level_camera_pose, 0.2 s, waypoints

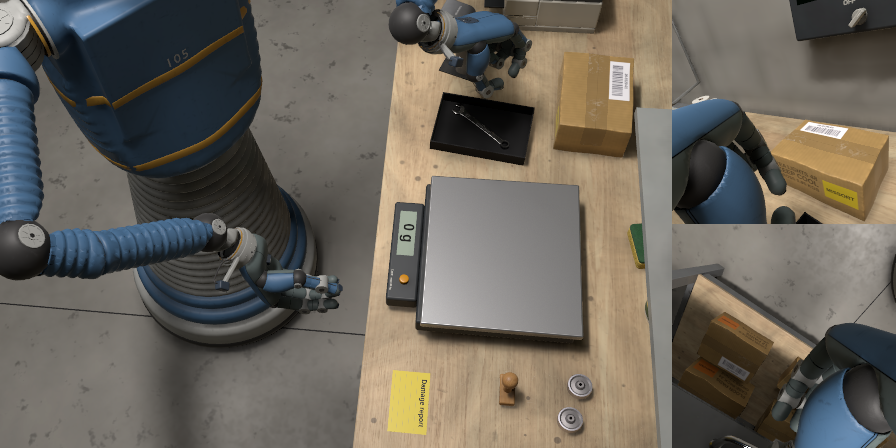R -117 1726 856, 98 18 -12, -18 98 2, 28, tips 27 48 198, 37 102 200, 7 101 199, -22 102 194. L 286 1486 1248, 34 93 -14, -74 17 -65, 5, tips 29 -53 176, 32 -98 179, 11 -70 119, -18 -65 106. Camera 1809, -5 86 51, 100 6 0
R471931464598518488482598502028t500500500i500500500m500500500r500500500 L571871562534593486426517435005t500500500i500500500m500500500r500500500

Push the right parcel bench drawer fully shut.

R470932464598518488483598502028 L571871562534593486426517435006
